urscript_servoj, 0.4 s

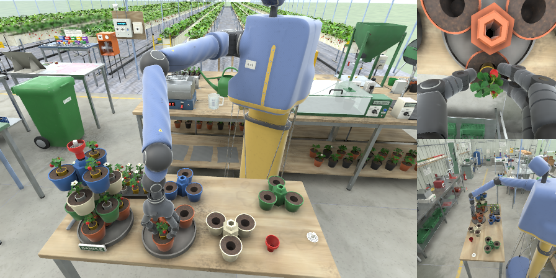R joints 91 6 -121 60 -63 15 27, 939 -12 125, 0 0 -100, -50 86 0, 36, tips 0 -29 177, 15 29 178, -15 30 179. Torso joints 932. Base. Camera 1279 432 895, -70 -47 -54, -56 83 1
servoj([1.5799, 0.1118, -2.1152, 1.0455, -1.0917, 0.2627, 0.4688])
rq_move(195)
set_thumb([0.000, -0.029, 0.177])
set_index([0.015, 0.029, 0.178])
set_middle([-0.015, 0.030, 0.179])
set_torso([0.932])
set_base([0.000, 0.000, 0.0000])

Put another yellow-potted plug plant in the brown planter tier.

servoj([1.6061, 0.1220, -2.1010, 1.0708, -1.1137, 0.2671, 0.4747])
rq_move(169)
set_thumb([0.000, -0.037, 0.177])
set_index([0.015, 0.036, 0.178])
set_middle([-0.015, 0.037, 0.179])
set_base([0.000, 0.000, 0.0003])
